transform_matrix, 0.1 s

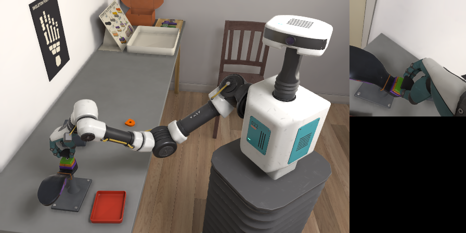R 603 -416 202, 1 0 -100, 74 -68 1, 29, tips 15 25 124, 24 68 125, 6 68 125, -10 40 57, -21 40 52. Base. Camera 688 455 979, -43 -67 -60, -85 53 2
matrix: 0.675 0.737 0.008 0.603 0.737 -0.675 -0.001 -0.416 0.005 0.006 -1.000 0.202; gripper: 0.029; thumb: 0.015 0.025 0.124; index: 0.024 0.068 0.125; middle: 0.006 0.068 0.125; ring: -0.010 0.040 0.057; little: -0.021 0.040 0.052
base: 0.000 0.000 0.000

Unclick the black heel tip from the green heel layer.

matrix: 0.675 0.738 0.003 0.604 0.738 -0.675 0.001 -0.417 0.003 0.002 -1.000 0.201; gripper: 0.014; thumb: 0.018 0.061 0.110; index: 0.021 0.048 0.119; middle: 0.005 0.050 0.117; ring: -0.010 0.042 0.056; little: -0.021 0.041 0.051
